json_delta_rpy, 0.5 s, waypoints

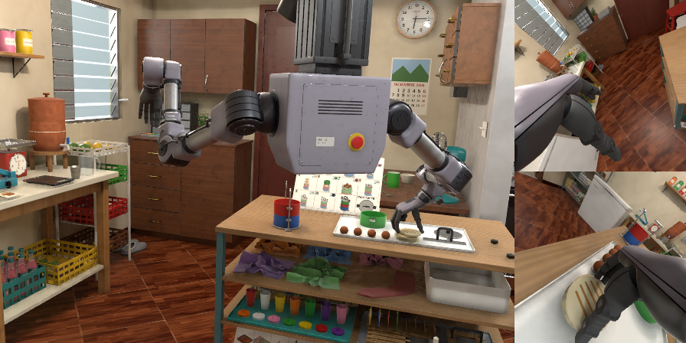R 378 -534 823, 2 8 -100, 26 96 8, 80, tips 16 -26 117, 22 69 126, 5 68 127, -11 40 66, -27 37 60. L 592 425 1214, 0 0 -100, -100 0 0, 96, tips 15 12 123, 26 -105 124, 5 -106 125, -16 -106 122, -40 -102 103. Base. Camera -1178 521 1357, 95 -27 -18, -26 -96 4

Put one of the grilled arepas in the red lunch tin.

{"right": {"position": {"x": 74.1, "y": 126.0, "z": 69.1}, "rotation": {"roll": 8.0, "pitch": -1.9, "yaw": 0.9}, "grip": 0.67, "thumb": {"thumb_x": -1.0, "thumb_y": 6.5, "thumb_z": 3.2}, "index": {"index_x": -0.6, "index_y": -5.1, "index_z": -0.8}, "middle": {"middle_x": 0.0, "middle_y": -8.4, "middle_z": -2.4}, "ring": {"ring_x": 0.0, "ring_y": 0.3, "ring_z": 0.2}, "little": {"little_x": 0.0, "little_y": 0.0, "little_z": 0.3}}, "left": {"position": {"x": -0.1, "y": -0.1, "z": 0.0}}, "base": {"forward": 0.0, "left": 0.1, "turn_left": 0.0}}
